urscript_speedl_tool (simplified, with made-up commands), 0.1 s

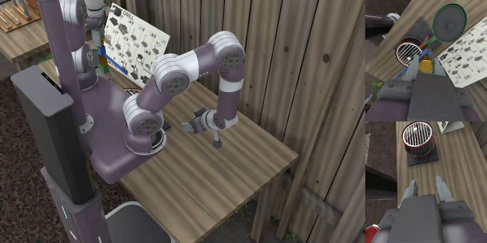R 27 1149 1082, -49 68 54, 75 1 66, 50. L -345 1043 1455, -2 100 -2, 19 3 98, 37. Base. Camera 1427, 0 73 69, 100 0 0

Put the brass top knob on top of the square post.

right: speedl(in_tool([0.000, 0.000, 0.000, 0.00, 0.00, 0.00]), a=5)
right: rq_move(120)
left: speedl(in_tool([0.000, -0.003, 0.007, 0.00, 0.00, 0.00]), a=5)
left: rq_move(182)
set_base([0.000, 0.000, 0.00])
